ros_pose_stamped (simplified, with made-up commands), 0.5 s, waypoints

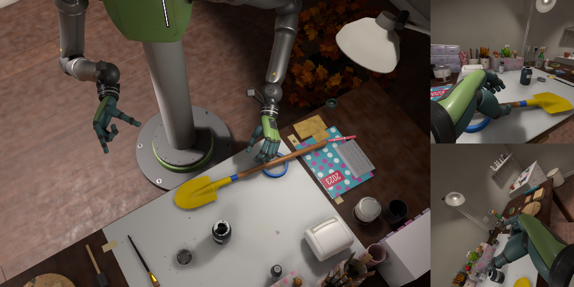R 502 -26 329, 65 75 -11, 75 -66 -4, 72, tips 15 -12 123, 15 105 124, 6 44 75, -10 40 66, -21 39 60. L 417 361 93, 62 -48 -62, -78 -49 -39, 41, tips 15 -19 124, 21 -75 125, 4 -76 126, -12 -77 122, -28 -78 109. Camera 1053 317 1387, -46 -6 -89, -8 100 -3
right_pose: {position: {x: 0.5024, y: -0.0256, z: 0.3289}, orientation: {x: -0.685, y: -0.296, z: -0.602, w: 0.286}}
right_gripper: {position: 0.0720}
right_thumb: {thumb_x: 0.0151, thumb_y: -0.0123, thumb_z: 0.1230}
right_index: {index_x: 0.0155, index_y: 0.1055, index_z: 0.1238}
right_middle: {middle_x: 0.0059, middle_y: 0.0439, middle_z: 0.0747}
right_ring: {ring_x: -0.0101, ring_y: 0.0402, ring_z: 0.0664}
right_little: {little_x: -0.0211, little_y: 0.0393, little_z: 0.0596}
left_pose: {position: {x: 0.4172, y: 0.3610, z: 0.0931}, orientation: {x: 0.748, y: -0.503, z: 0.432, w: 0.031}}
left_gripper: {position: 0.0415}
left_thumb: {thumb_x: 0.0148, thumb_y: -0.0186, thumb_z: 0.1245}
left_index: {index_x: 0.0206, index_y: -0.0747, index_z: 0.1254}
left_middle: {middle_x: 0.0037, middle_y: -0.0755, middle_z: 0.1255}
left_ring: {ring_x: -0.0123, ring_y: -0.0766, ring_z: 0.1216}
left_little: {little_x: -0.0275, little_y: -0.0785, little_z: 0.1093}

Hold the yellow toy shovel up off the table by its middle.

right_pose: {position: {x: 0.5027, y: -0.0256, z: 0.3288}, orientation: {x: -0.685, y: -0.295, z: -0.601, w: 0.286}}
right_gripper: {position: 0.0715}
right_thumb: {thumb_x: 0.0149, thumb_y: -0.0120, thumb_z: 0.1231}
right_index: {index_x: 0.0157, index_y: 0.1056, index_z: 0.1242}
right_middle: {middle_x: 0.0058, middle_y: 0.0430, middle_z: 0.0752}
right_ring: {ring_x: -0.0102, ring_y: 0.0402, ring_z: 0.0666}
right_little: {little_x: -0.0208, little_y: 0.0393, little_z: 0.0596}
left_pose: {position: {x: 0.4289, y: 0.3562, z: 0.0639}, orientation: {x: 0.717, y: -0.551, z: 0.426, w: 0.036}}
left_gripper: {position: 0.0429}
left_thumb: {thumb_x: 0.0149, thumb_y: -0.0178, thumb_z: 0.1246}
left_index: {index_x: 0.0206, index_y: -0.0751, index_z: 0.1255}
left_middle: {middle_x: 0.0037, middle_y: -0.0757, middle_z: 0.1256}
left_ring: {ring_x: -0.0123, ring_y: -0.0764, ring_z: 0.1216}
left_little: {little_x: -0.0275, little_y: -0.0783, little_z: 0.1094}
